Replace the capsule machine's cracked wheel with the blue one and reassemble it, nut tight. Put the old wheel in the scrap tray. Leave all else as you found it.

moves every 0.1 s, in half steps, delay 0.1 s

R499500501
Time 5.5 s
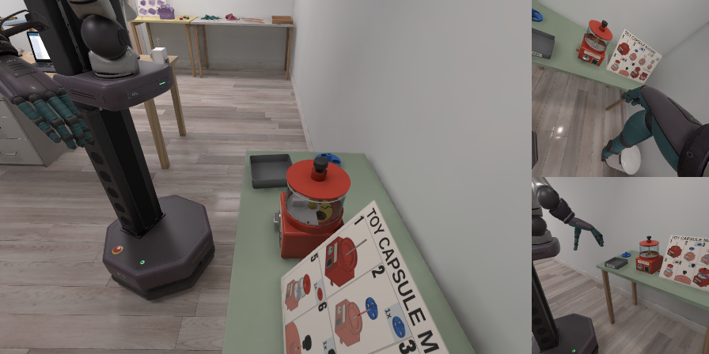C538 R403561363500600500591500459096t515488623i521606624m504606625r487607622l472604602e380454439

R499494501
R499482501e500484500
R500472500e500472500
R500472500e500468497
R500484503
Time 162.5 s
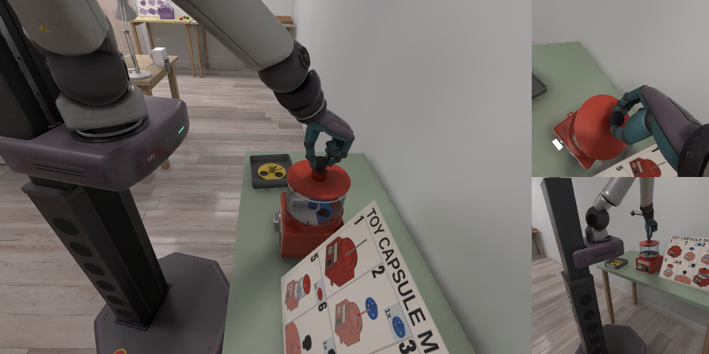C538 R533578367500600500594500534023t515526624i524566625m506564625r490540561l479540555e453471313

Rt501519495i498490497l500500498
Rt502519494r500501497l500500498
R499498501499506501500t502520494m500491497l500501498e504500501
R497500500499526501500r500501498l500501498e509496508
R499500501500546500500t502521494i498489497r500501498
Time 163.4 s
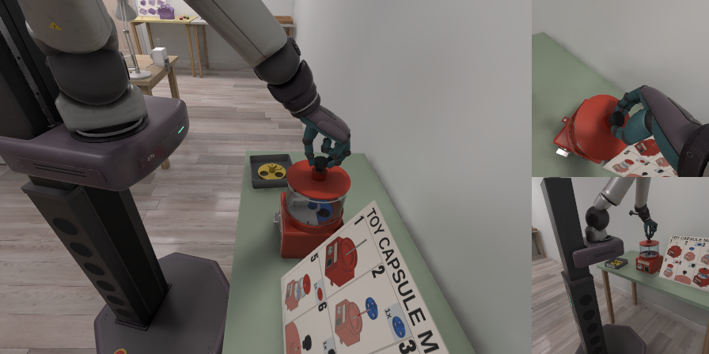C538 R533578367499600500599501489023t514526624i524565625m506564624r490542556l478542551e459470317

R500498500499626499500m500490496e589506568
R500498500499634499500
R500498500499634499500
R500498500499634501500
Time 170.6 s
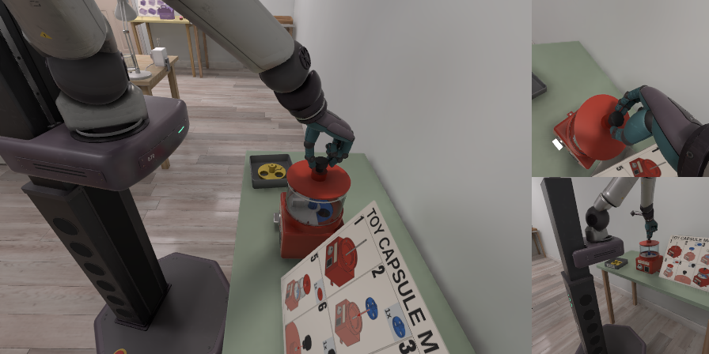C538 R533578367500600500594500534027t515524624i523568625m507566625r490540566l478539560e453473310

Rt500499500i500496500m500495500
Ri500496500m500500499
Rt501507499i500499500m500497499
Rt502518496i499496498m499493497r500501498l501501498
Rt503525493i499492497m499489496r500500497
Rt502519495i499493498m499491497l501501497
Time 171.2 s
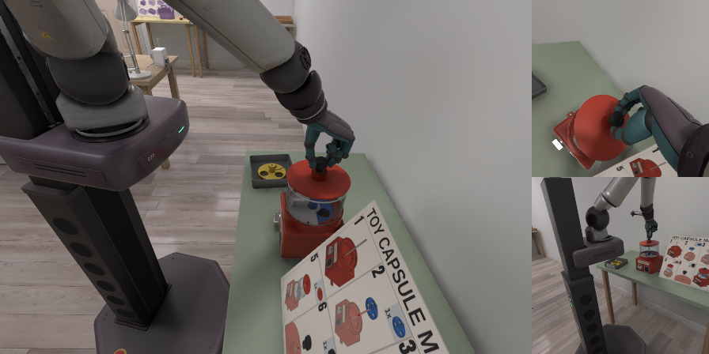C538 R533578367500600500594500534024t515526624i523566625m506564625r490540565l479539559e453473310

Ri499492498r500500497
Rr500500497l501500498
Rl500500498
Rr500500497l500500498
hold
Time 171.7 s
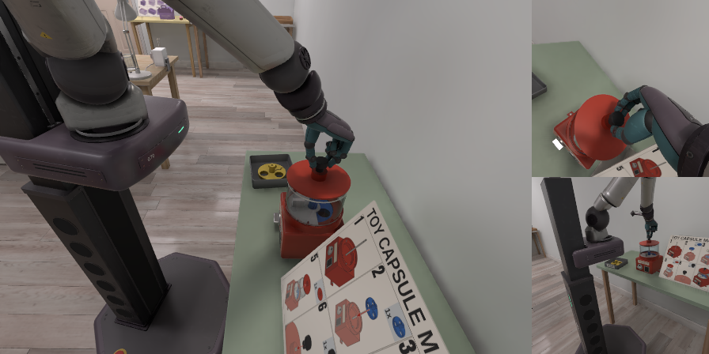C538 R533578367500600500594500534023t515526624i523566625m506563625r490540560l479540555e453473310

Rr500501497l500501498
R497498500500512500500e503496505
R497500500500534500500e511494512
R497500500500556500500r500501498l500501498
R499498501499566499500
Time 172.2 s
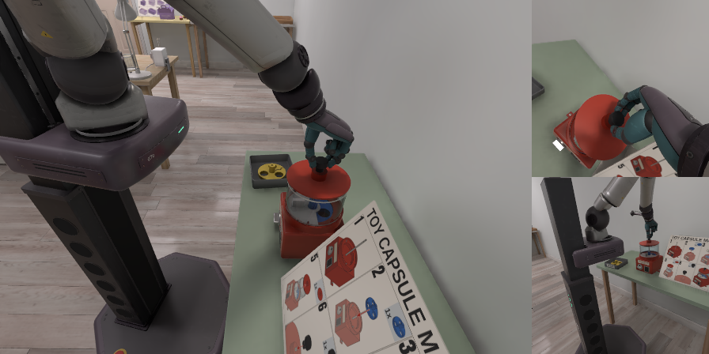C538 R533578367499600500597501522023t515526624i523566625m506563625r490541558l478541553e455472312

R499498501499584499500t502521494i499491498m500490496e547500531
R499500501500604500500t502523492i499490497m500489495r500501499
R500500500500624500500t502526491i499489497m500488495r500502499
R500498500499632499500t503526491e598510576
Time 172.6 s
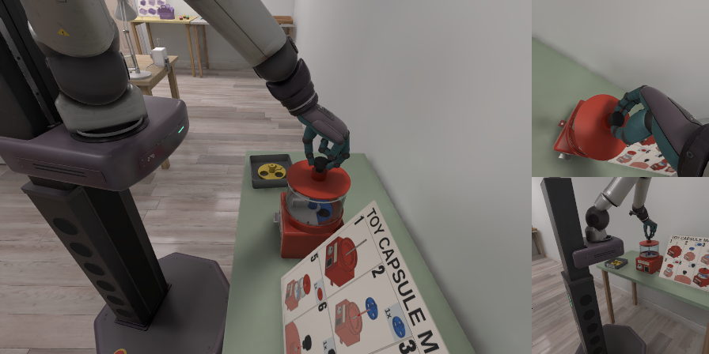C538 R533578367499600501595501468023t514526624i524565625m506563625r490542556l478542551e465472319

R499498501497634500500
R499498501497634500500
R500498500499634501500
R500498500499634501500t506526491e574546549
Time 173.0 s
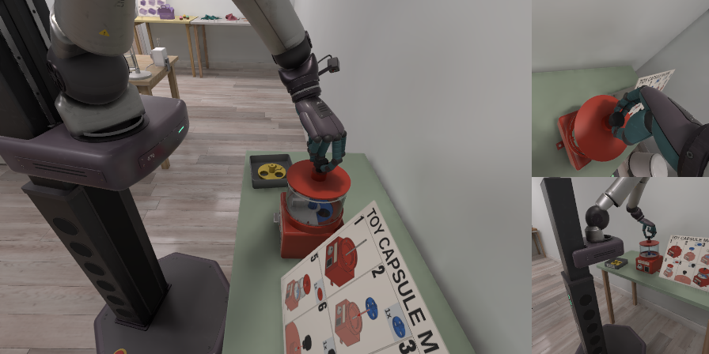C538 R532578367500600500531500405022t511526624i524564625m506563625r490543556l478542551e481476332

R500498500499634501500
R500500500500634500500t508526492m499487495
R500500500500636500500
R501498499500636500500
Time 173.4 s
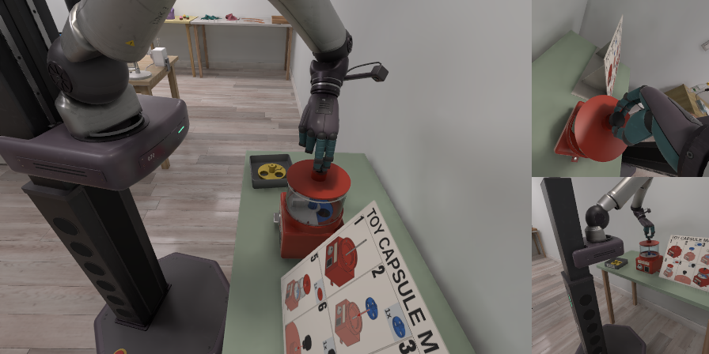C538 R532579367500600500460500408022t512526624i524564625m506564626r490543556l478542551e491484337

R501498499501636501500
R503500497500634500500e508540464
R503500497501634499500
R501500496501634499500i498488496m500486494
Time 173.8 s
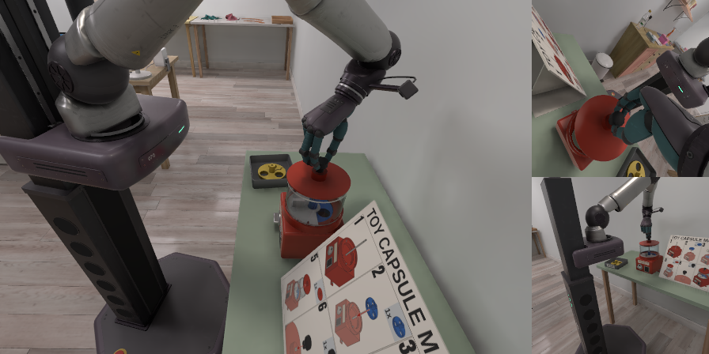C538 R532579368500600499405500468022t514527624i524566625m506564626r490543556l478542551e493491333

R501500496501636499500e467522420
R501500496501636499500e451542387
R500500494503636500500e434562364
R500500494503636500500e415570361
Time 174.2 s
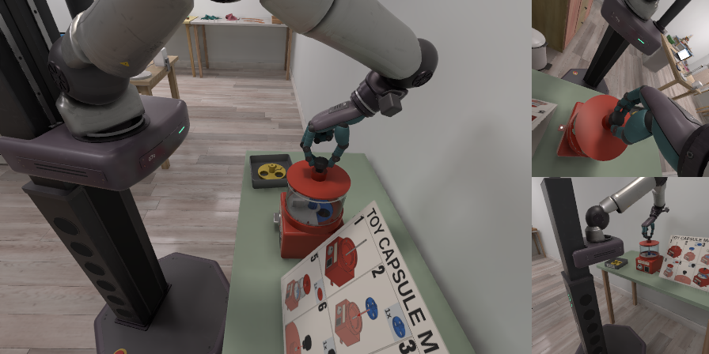C538 R533579368500600498413501548022t515527624i524566625m506564625r490543556l478542551e485497316

R500500494501636499500e398572367
R498500496501636499500e390558386
R498498496503636497500
R498498496503636497500
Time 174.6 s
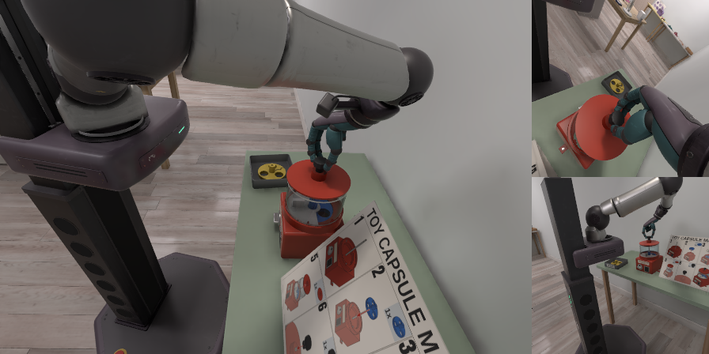C538 R533579367499600499477501597022t515527624i524566625m506564625r490543556l478542551e468505296

R497500497500632497500
R497500497500626497500
R497500497501606499500t504515496i499493498m500492497
R498500496503566497500t503503500i500499500m500498500
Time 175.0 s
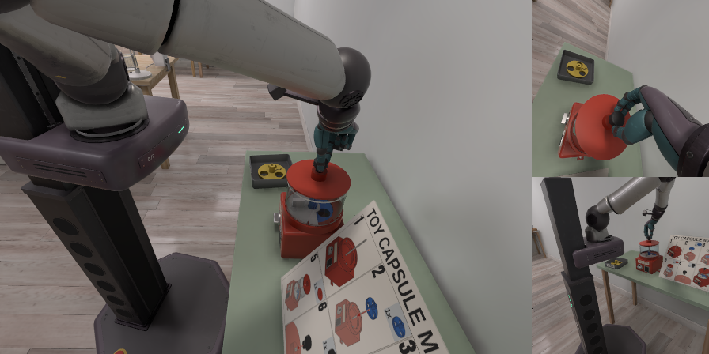C538 R533579367499600499554502584022t511527624i524565625m506564626r490543556l478542551e455483302

R500498497t504498500i500503500m500501500
Rt505496500i499505500m499503499
R499500499t505492500i500509500m499508499r500499501l500499501
Rt503491500i499511500m500510499r500499502l500500503
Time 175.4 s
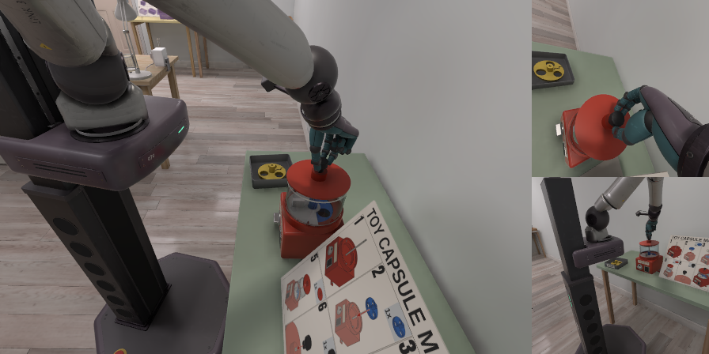C538 R533579367500600500569500572028t513524624i524569625m506567625r490543556l478542551e454478305

Rt501495500i500505500m500507500r500498506l500499504
Rr500499504l501497504
R497498500500486500500t500501500r500499507l501498505
R497498500500448500500r500499505
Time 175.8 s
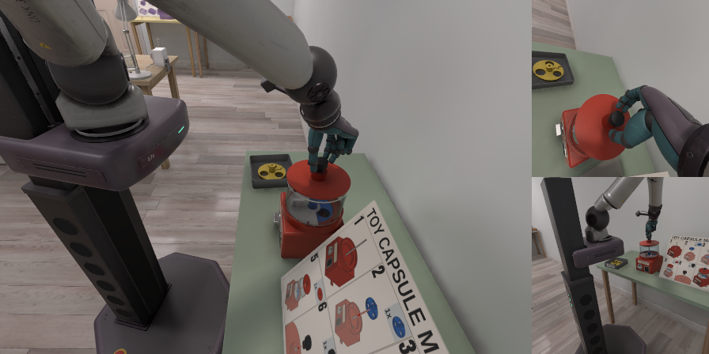C538 R533579367500600500569500572042t515518624i524576625m506575625r490541561l478539556e454479305

R500498500500412500500
R500500497500386500500l500500502
R499498499500376500500r500500501
R497498500500372500500
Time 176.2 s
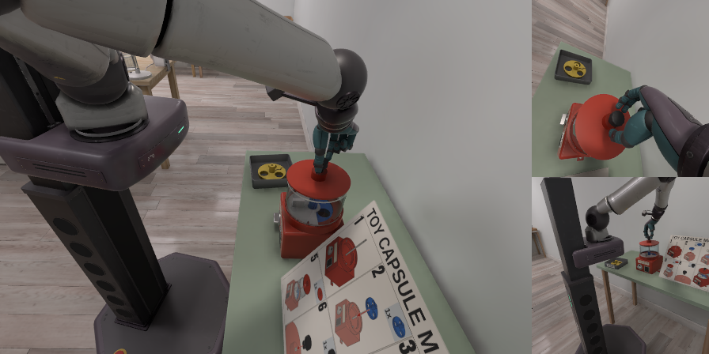C538 R533579367500600499522501598042t515518624i524575625m506575625r490540565l478539559e462502294

R497498503500370500500
R497500503500370503500
R499500501499370501500
R499498501499372501500
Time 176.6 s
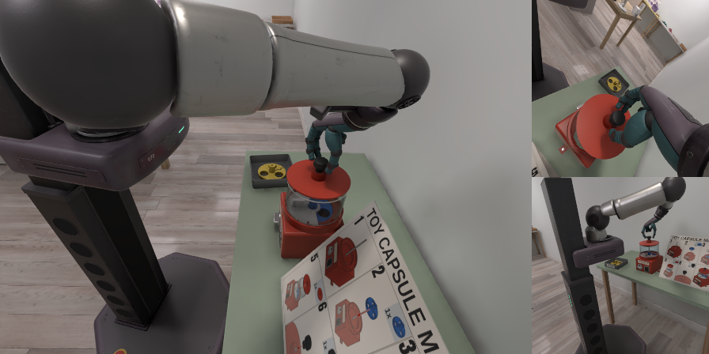C538 R533579367500600500445500583042t515519624i524575625m506575625r490540566l478539560e479513302

R499498501499372501500
R499498501499372501500e572486585
R499498501497370500500e555442594
R499496501499370499500e536400604
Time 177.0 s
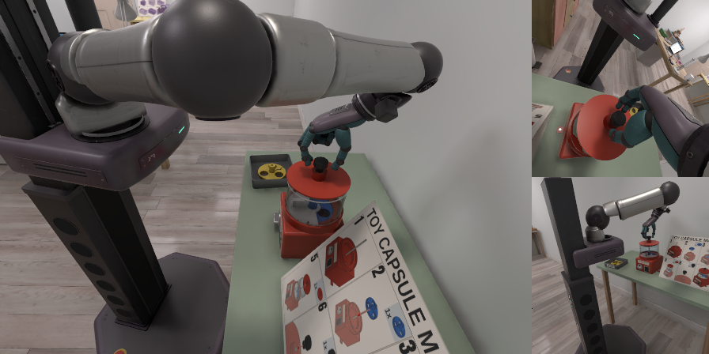C538 R533579367500600501402500519042t515519624i524575625m506575625r490540566l478539560e492511316

R497496503499370499500e517376611
R497496500499372499500e502386598
R497496500499382501500e489404581
R499496499499420501500
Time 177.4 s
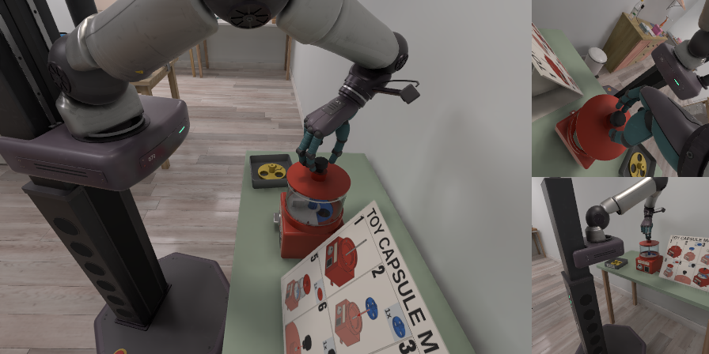C538 R533579367500600500418500442042t515519624i524575625m506575625r490540566l478539560e494491333

hold
R499498499500490500500
Rt500504500i500496500m500495500
hold
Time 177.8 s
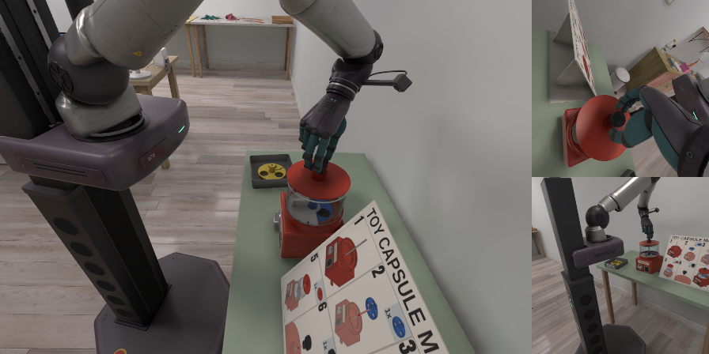C538 R533579367499600500436499423041t515519624i524575625m506575625r490540566l478539560e493488336

Rt500504500
Rt500504500i500496500m500495500
hold
Rt500503500i500496500m500495500
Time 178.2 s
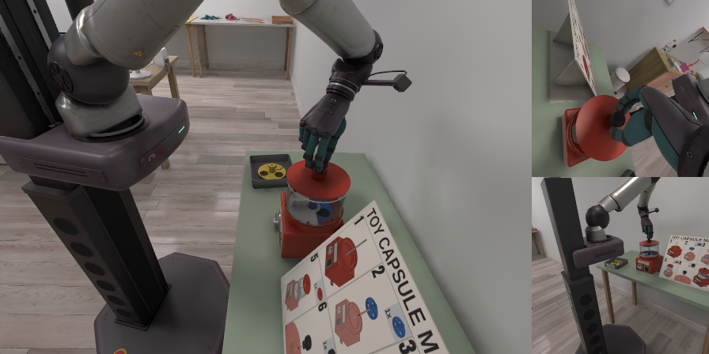C538 R533579367500600500436499423031t515523624i524570625m506569625r490540566l478539560e493488336

Rt500503500i500496500m501500500
R499500499t500504500
Rt500499500i500496500m500501500
Rt500505499i499499500m500496499
Rt501514496i499494498m499491497r500500498l501501498
Rt502518495i499493498m500490497r500500497
Rl501501497
Rt502517495i499492498m500490497r500500497
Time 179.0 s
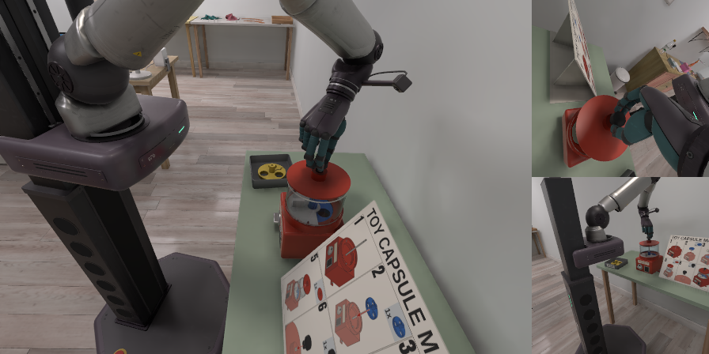C538 R533579367499600500436499423024t515527624i524566625m507567625r490540563l479540557e493488336

Rr500500497l500500498
Rt502518495l500500498
Rr500500497l500500498
Rt502519494l500501498
R499498499501510499500i499491497m499489496r500500497l500501498
R497500497501546499500t502520494l500501498
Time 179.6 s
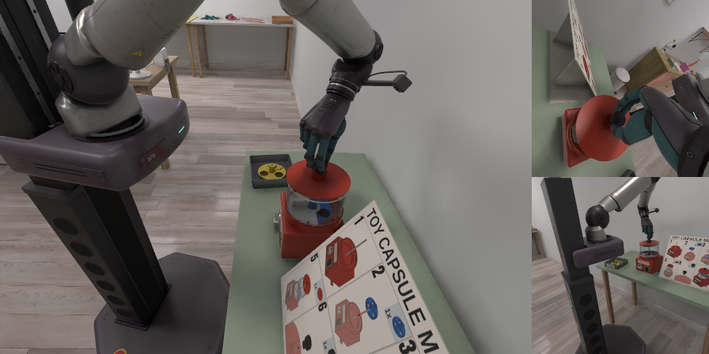C538 R533579367499600500436499424023t515528624i524566625m507567625r491540559l479541554e493488336

R497500497500588500500r499501498l500501498
R499500499500614500500t502521494l500501498
R497500500500622500500t503523493i498490498m500488496
R497498500500624500500t504523492i498490497m500487495r500501499
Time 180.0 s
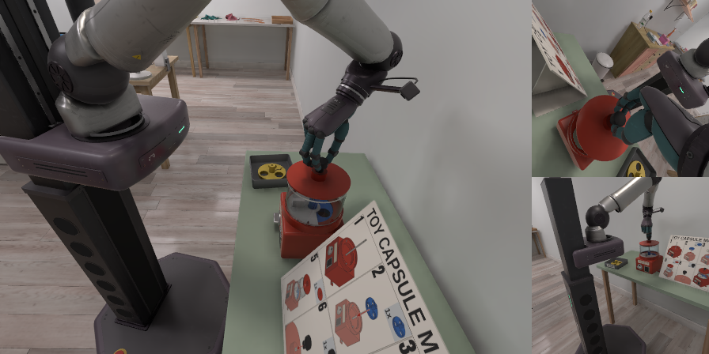C538 R533579367500600500406500467023t514528624i524565625m506567625r490541557l478542552e493491332

R497500500500624500500e472514438
R499500501501624499500r500502499e459536405
R499500501501618499500e449554385
R499498501501594499500t507523492e450552400
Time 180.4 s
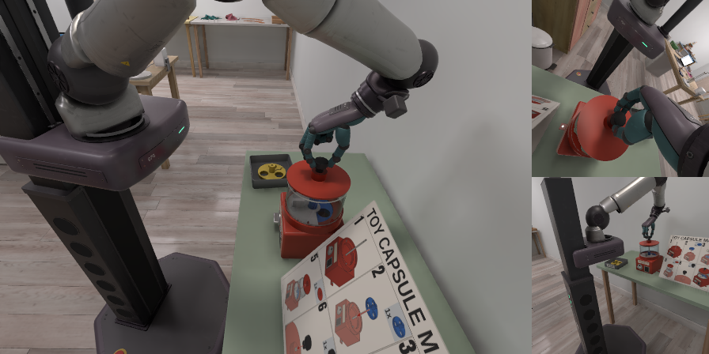C538 R532579367500600499409500541022t511528623i525564625m507567625r490542556l478542551e487496318

R499500501500488500500t510523492m498485494e507494514
hold
Rt513523492
hold
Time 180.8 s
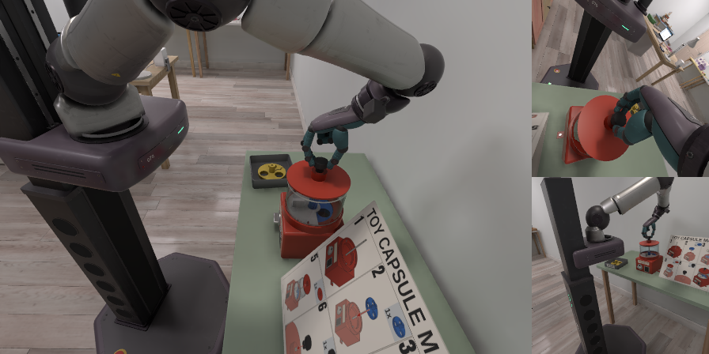C538 R532579367499600499411500546022t514528624i524565625m506567625r490543556l478542551e487495319

Rt507523492i497489497m500487495
R499500499500502500500
R497500500500516500500e492514479
R499500499499534499500e482528457
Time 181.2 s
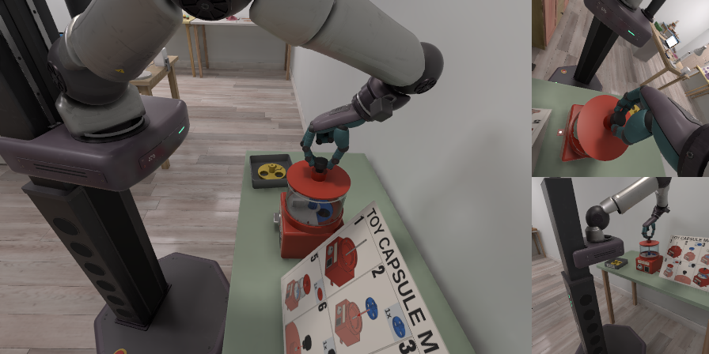C538 R532579367499600499411500545023t515528624i524565625m506567625r490543556l478542551e487496319

R499500499499548499500e472538441
R499500501500552497500e469540441
R499500501501538499500
R499500501501520499500t512523493m499485495
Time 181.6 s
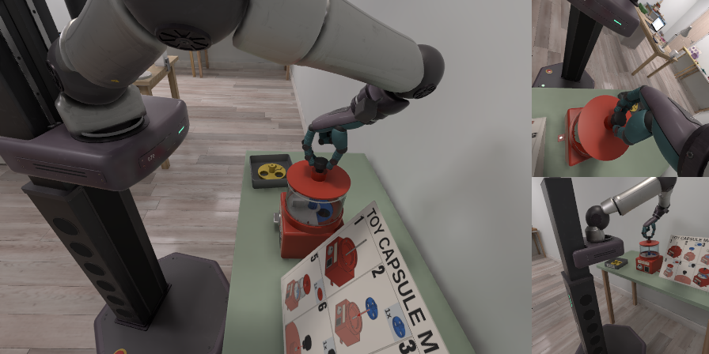C538 R532579367499600499426500567022t511528623i524564625m507568625r490543556l478542551e482502309

R501500501500508500500
Rt514523492
hold
R501500501500504497500t515524492m498485494e497506495
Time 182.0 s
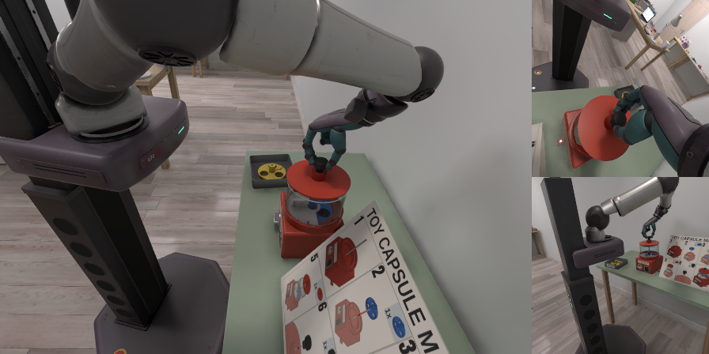C538 R532579367499600499429500571022t510528623i524564625m507568625r490543556l478542551e482502309

R501500501500520497500e487518478
R501500501499536499500e475530462
R501500501500536500500
R501500501t515524491
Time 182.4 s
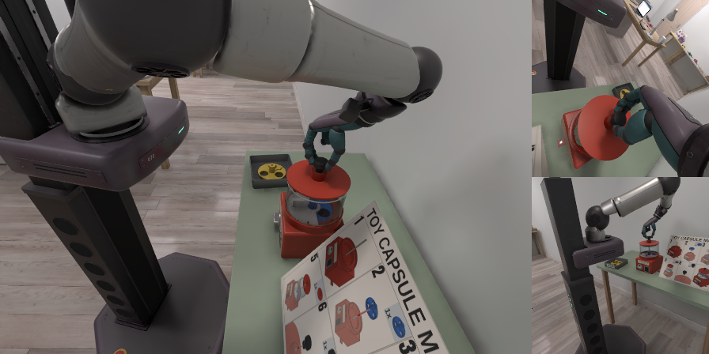C538 R532579367499600499438500579022t511529624i524564625m506568625r490543556l478542551e479506304

hold
hold
R499500501500500500500t517524491
hold
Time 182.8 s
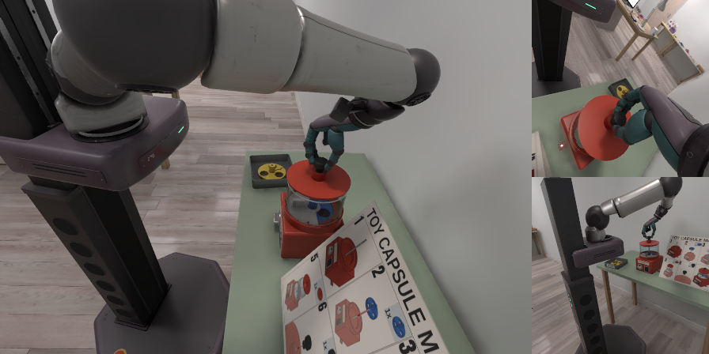C538 R532579367499600500442500581022t511529623i524564625m506568625r490543556l478542551e478506303

hold
hold
R497498500500500500500
hold
hold
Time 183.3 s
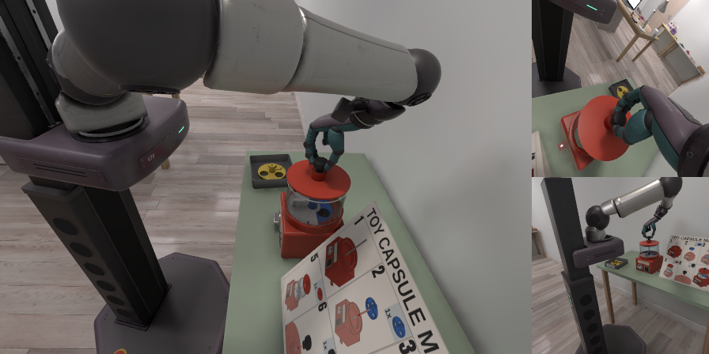C538 R532579367498600500441499580022t512528624i524564625m506568625r490543556l478542551e479507304

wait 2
Rt509512497i499494498m500492497
Rt500501500i501500500m500499500
Rt500498500i500502500m500502500
Rt501496500i500505500m500504500
